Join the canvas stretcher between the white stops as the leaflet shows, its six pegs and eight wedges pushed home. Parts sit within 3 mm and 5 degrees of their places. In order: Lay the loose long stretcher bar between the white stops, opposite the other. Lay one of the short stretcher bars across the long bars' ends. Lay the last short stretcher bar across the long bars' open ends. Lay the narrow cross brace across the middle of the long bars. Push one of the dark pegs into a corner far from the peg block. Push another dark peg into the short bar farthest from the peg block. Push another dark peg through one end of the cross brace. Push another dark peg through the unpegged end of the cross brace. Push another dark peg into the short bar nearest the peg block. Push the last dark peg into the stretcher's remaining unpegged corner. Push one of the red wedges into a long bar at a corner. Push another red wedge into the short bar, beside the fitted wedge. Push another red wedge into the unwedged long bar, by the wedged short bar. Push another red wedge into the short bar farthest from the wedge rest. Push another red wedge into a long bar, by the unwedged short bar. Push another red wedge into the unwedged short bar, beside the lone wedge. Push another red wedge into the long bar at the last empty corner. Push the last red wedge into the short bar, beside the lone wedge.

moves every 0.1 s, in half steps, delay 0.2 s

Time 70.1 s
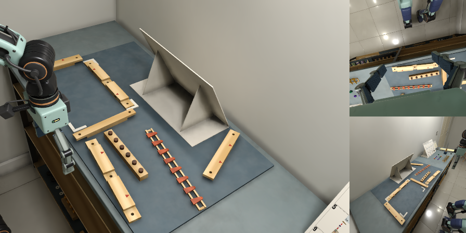C543 R441678405500600500436500577138e364569393

hold
R500494500
R500480500e500482500
R500464500e500464500
R500454500e500458500
R500452500e498460498
R500456500e500460498
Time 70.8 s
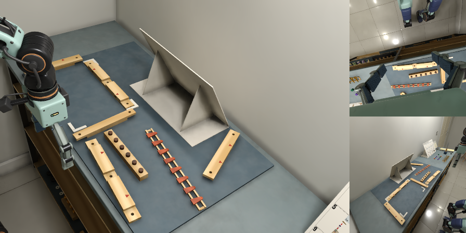C543 R441671405500600500436500577138e363563392

R500468500e504460502
R500484500e507470505
R500496500
hold
hold
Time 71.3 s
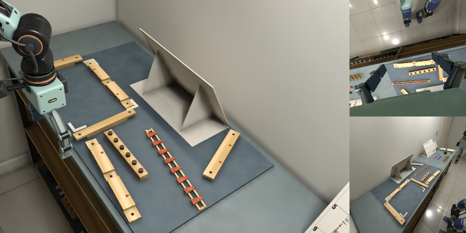C543 R441664405500600500436500577138e364555393

hold
R507512507500490500460
R516530516500478500460
R527552529500464500460
R536568538500452500460
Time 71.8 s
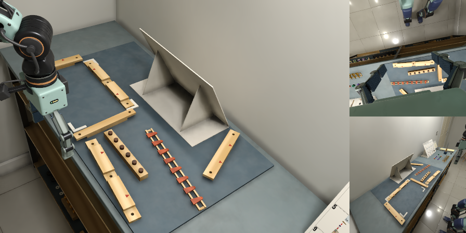C543 R442667407500600500430500571129e367555396

R543582544500442500460
R547588547500438498460
R547592547500436498468
R548592549502434498500
R548592549502434498500
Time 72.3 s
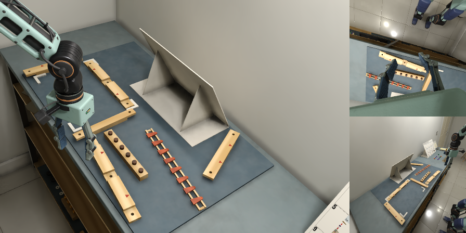C543 R453687417499600499405499531066e384559411

R548592549502434498500
R545590547502436498500
R543584544502442498500
R536576538502452498500
R527562529502464498500
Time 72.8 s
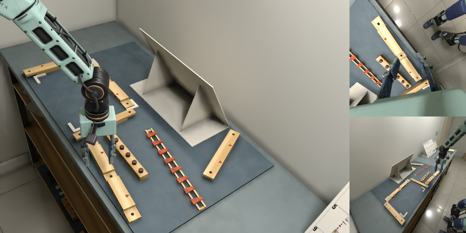C543 R466715432499600499406498465056e412577424

R518546516502476498500
R509530507502488498500
R502516504
hold
hold
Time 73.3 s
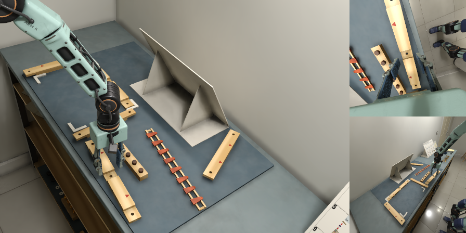C543 R470726436499600500415499447056e421585425

hold
R500524500
R500548500
R500542500
R498520500
hold
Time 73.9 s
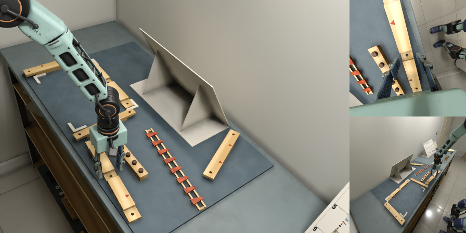C543 R470732436499600500415500448056e423588426

hold
hold
R500500500500502500460
R500500500500502500460
R500500500500500500460
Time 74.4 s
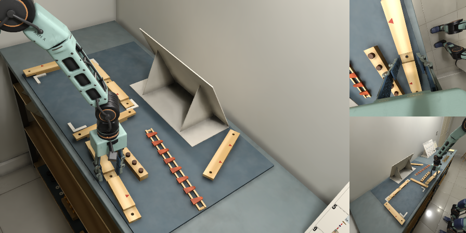C543 R470734436500600500415500448056e425590426

R500500500500500500460
R500500500500500500460
hold
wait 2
R500482500
R500464500
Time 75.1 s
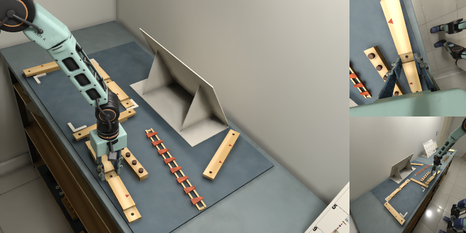C543 R470734436500600500414500448040e425590426

R495446509
R486442522e459464512
R467458550498498500500
R450482574
R441496589500496500500
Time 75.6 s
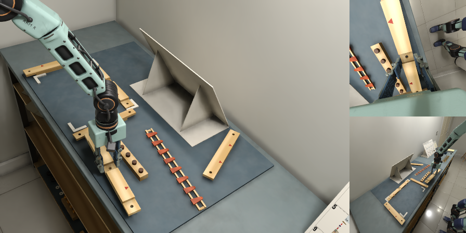C543 R469724438500600501414500448040e418583426

R438500595
R434500598500496500500
R434500598500496500500
R434500598502496500500
R436500597502496502500e455508549
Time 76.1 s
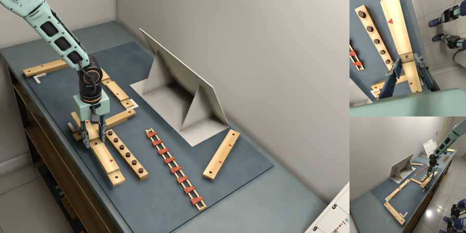C543 R453722462500600500416500446040e407580439

R436498597e451512551
R434500600500496500500e455512547
R434500596e456514543
R434500598502496500500
R436500595
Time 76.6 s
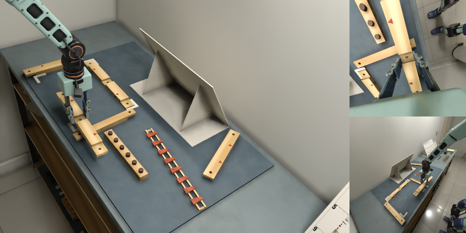C543 R434722489500600500418499443040e394583452

R436500597502496500500
R436500595
R441502589502498500500
R453516569502498500500
R467530548
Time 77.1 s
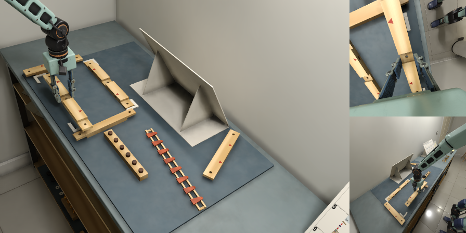C543 R416722515500600500419500441040e383589463

R483534526
R495528509
R500516500500498500500
hold
hold
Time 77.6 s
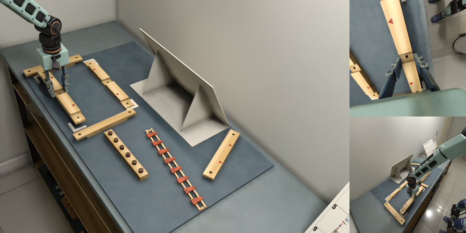C543 R408729526500600500420500440040e379597470

hold
R500506498e494504505
R498512496500500502500
R498514496
R500512498
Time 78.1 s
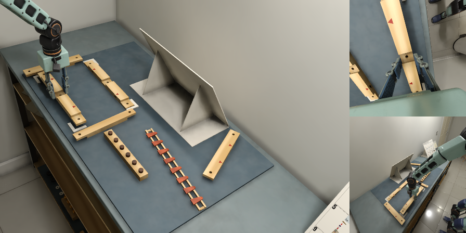C543 R408731526500600500421500439040e379598471

R498512500
R498510500
R500506498
R500504498
R498502498
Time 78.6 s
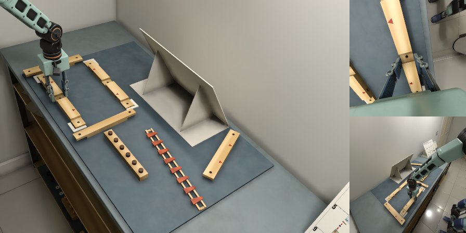C543 R408734526499600500420499439040e380600472

R496500498
R496500498
hold
hold
R500500498500500500512
hold
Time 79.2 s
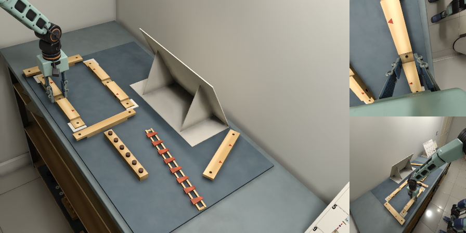C543 R407734525499600500420500439040e380600472

R500500500
hold
hold
hold
R500482500500500500504
R504462500
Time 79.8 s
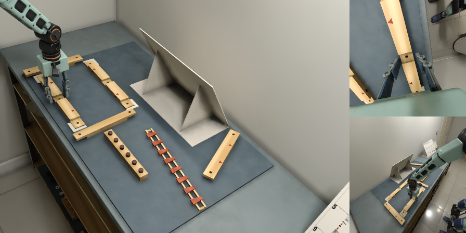C543 R407734525499600500420500439052e380600472

R515448490500504500500
R532446480502508502500
R558464462504514504500
R585486445505518506500
R600498435507522505500e561488465
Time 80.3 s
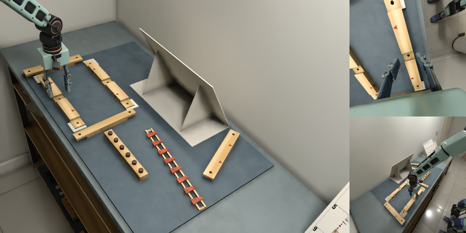C543 R412723522499600502418500443056e383591465

R601500433508524503500
R601500431508524503500
R601500431508524503500
R601500433508524503500
R601500433508524503500
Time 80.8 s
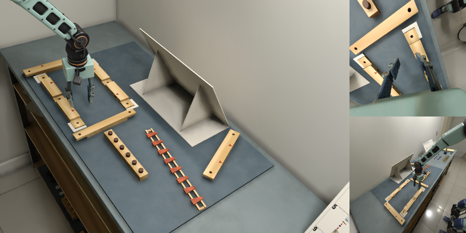C543 R437722506496600508408500460056e397589457

R601500431508524503500
R601500431508522501500e554514458
R601500433508524499500
R599502433508524499500
R599500431508524501500
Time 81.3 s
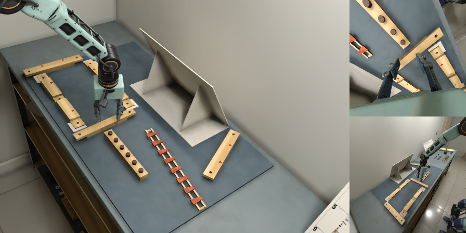C543 R465722488496598518402499481056e415591443

R601500431508524501500
R601500433510524499500
R599502433510524497500
R601502431508524497500e542538459
R599500433508524497500e538542462
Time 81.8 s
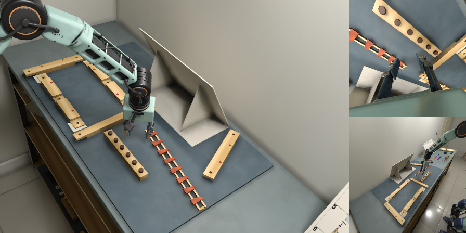C543 R496722467501596527400499507056e432600427

R598500435510524497500e540548458
R601500433510524497500
R600500435510524495500
R594502438508522495500
R581500447508520495500
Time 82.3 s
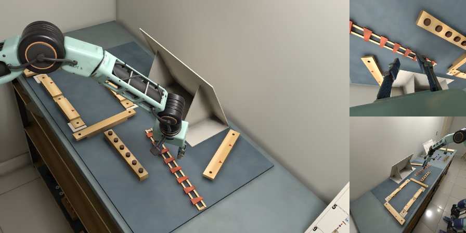C543 R521722451508594533404498527056e441612418

R566502457506516495500
R549500469504512496500
R532500480502508498500
R517500490502504498500
hold
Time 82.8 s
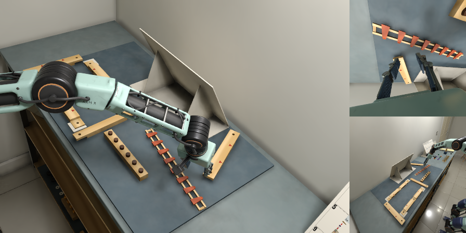C543 R541723437516592536409499542056e448629408

hold
hold
B504501499
B515506498
B530511496
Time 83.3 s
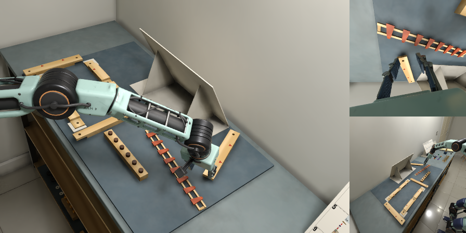C543 R544723436517591537410499544056e448631407

B542516493
B547518492
B546517493
B539514494
B526510496
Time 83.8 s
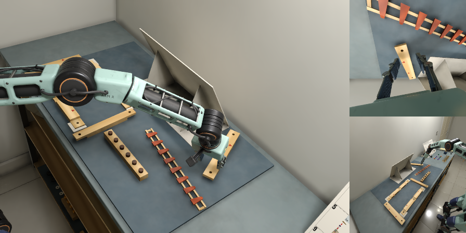C543 R554723448518591537411499546056e458631421

B511504498
hold
hold
hold
hold
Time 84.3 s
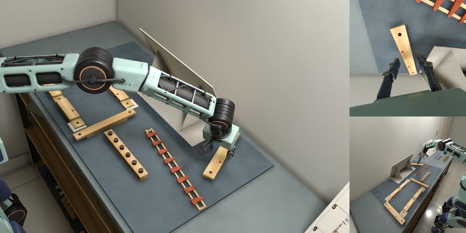C543 R561723456518591536412499547056e465631430

hold
hold
R502520500
R502538500
R502546500
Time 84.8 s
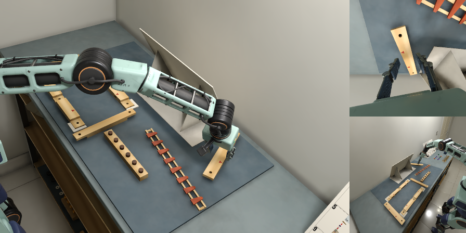C543 R561723456519591536412500547056e464631430

R502538500
R500528500
R500516500
R500506500
R500502500
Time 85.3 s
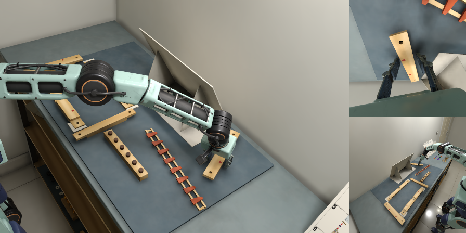C543 R561733456518591536412499547056e465639430

hold
hold
R500500500500500500460
R500500500500500500460
R500500500500500500460
R500500500500500500460
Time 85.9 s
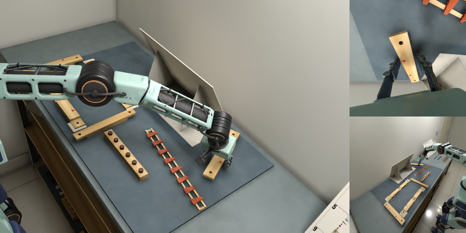C543 R561733456519591536412499547043e466640429

R500500500500500500490
R500500500500500500490
R500500500500500500490
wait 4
R500484500
R498464498
R489444493500502500500
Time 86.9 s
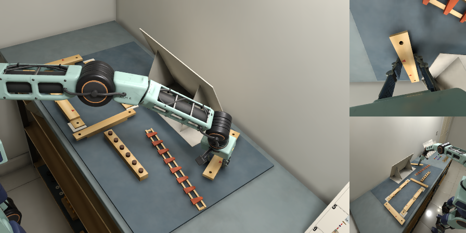C543 R561733456518591536412499547040e466640429

R474438487500504500500
R451454473500508500500
R427478461500512502500
R407494458500514502500
R391496461500514502500e454398485
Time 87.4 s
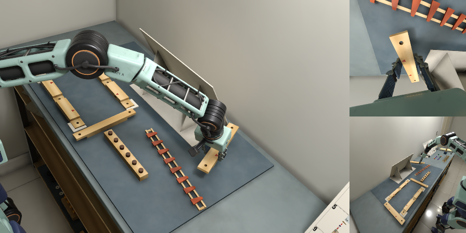C543 R553721452521591535414500551040e462619430

R382498472500514504500
R380500485500514504500
R380502503500512504500
R379500519500510504500
R387500536500506502500
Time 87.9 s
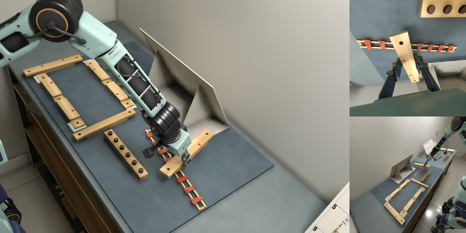C543 R520720445527591532423500564040e446588422

R393504552500504502500
R398504565
R403504575
R408506578
R412504582e511518453
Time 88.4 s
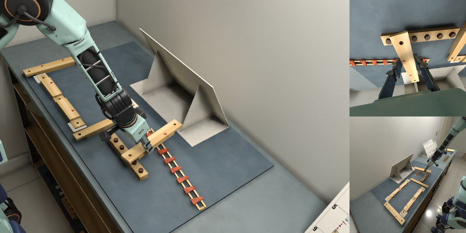C543 R493720457528591530426500567040e438579417

R416502581e519526470
R415502586e525528491
R417502587502500502500e530530515
R419502589502502502500e530528539
R421502593502504502500e530528559
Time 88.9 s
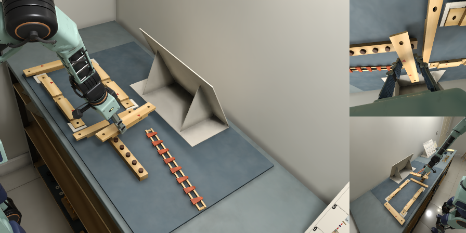C543 R469721479527591530426500567040e441583409

R426500594500506500500e528528575
R425500592500506500500e521528586
R425500592502504500500e512528591
R424500595502504502500e504528596
R425500590500506502500e497528601
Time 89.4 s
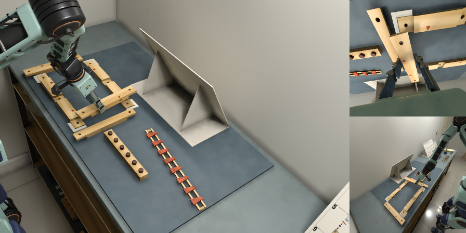C543 R448721505528592529429500571040e448591426

R423498593502506500500e489530604
R423500591502504500500e481530601
R423500591502504500500e474532597
R423498593502504500500e466532596
R423498591500504500500e460532593
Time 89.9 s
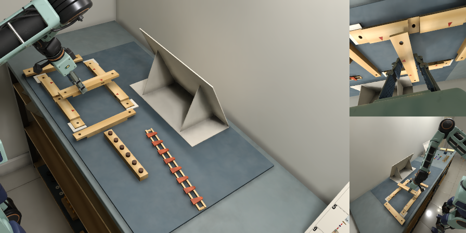C543 R424721532530592527434499575040e445600460

R423500591500504500500e453536589
R425500588502506500500e449536584
R427498586e446534576
R437508573502502500500e452536563
R454522555502502500500
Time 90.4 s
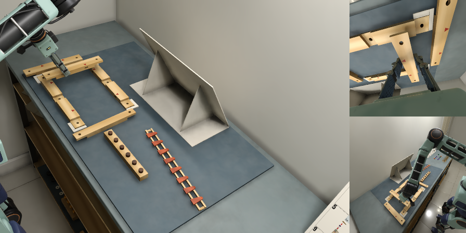C543 R405721554531592525438500578040e434608480

R473530533
R488530515
R498522502502500502500
R500508500
hold
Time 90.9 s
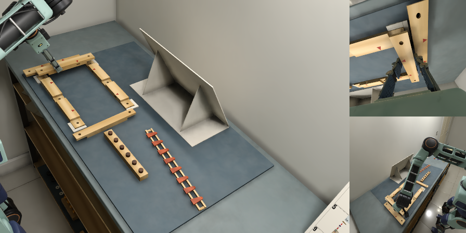C543 R395728565531592525438500579040e425617493

hold
hold
R502502498500500498500
R504506496
R503508494
R505510493
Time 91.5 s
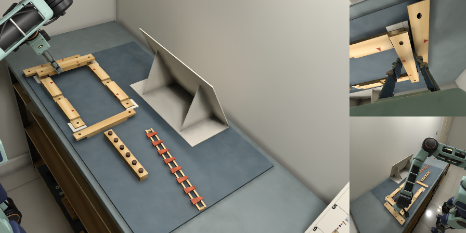C543 R396729565531592525439500579040e425618493

R504510496
R500508500
R500504500
hold
R502504498
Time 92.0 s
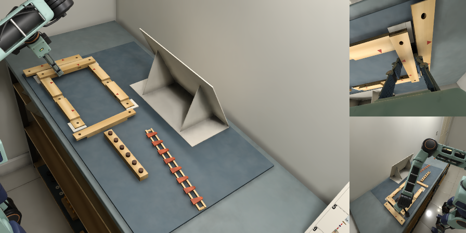C543 R396731564532592525439500579040e425619493

R500508498
R500510500
R500508500
hold
hold
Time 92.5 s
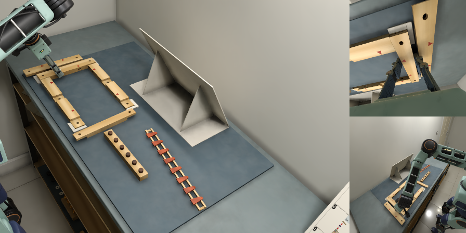C543 R397733564532592525439500579040e425620493

R500500500500502500512
hold
hold
R500502500
hold
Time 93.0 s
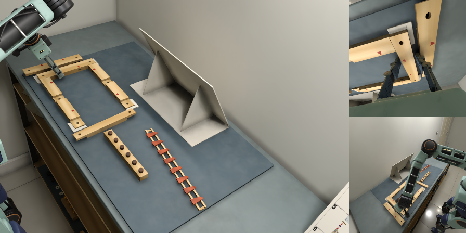C543 R397733564532592525439500579051e425620494

hold
R500486500
R498468502
R491454507495500507500e507484489
R482450516488502515500
R471468527481502526500
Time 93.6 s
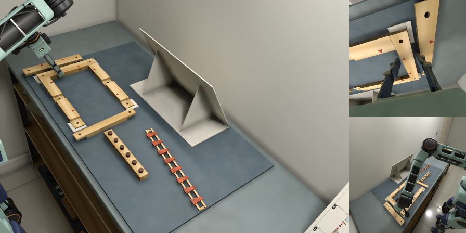C543 R397730564532592525439499579052e425618493

R458488537474502535500
R458508537474502535500
R463518532479502528500
R478524518490500517500
R491524507497500508500
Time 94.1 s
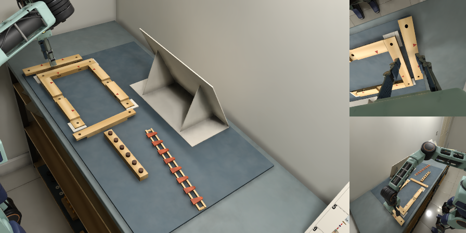C543 R388723571508600506441500580052e425625495

R498516500
hold
hold
hold
R502504502
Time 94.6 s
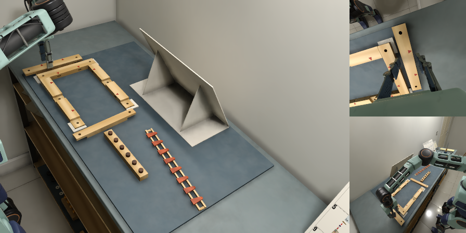C543 R385728574499600500441499581052e423632498

R502510504
R500522502
R500530500
R500526500
R500514500
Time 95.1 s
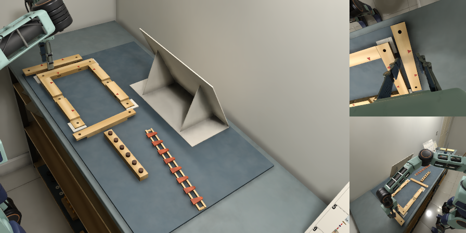C543 R385731574499600500441499581052e423634499

hold
hold
hold
R500500500500500500460
R500500500500500500460
R500502500500500500460
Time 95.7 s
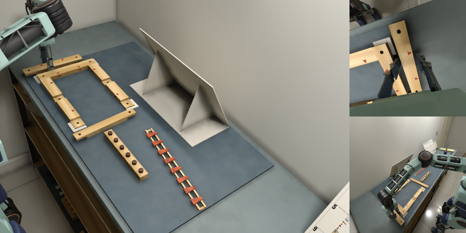C543 R385734574499600500441499581051e422635499

R500500500500500500460
R500500500500500500490
R500500500500500500490
R500500500500500500490
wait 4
R500484500
R502464500
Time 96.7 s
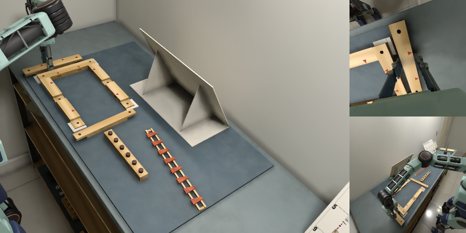C543 R385734574499600500441499581039e422635499

R507446491
R518440480
R540458458
R559482435e564476445
R572496422
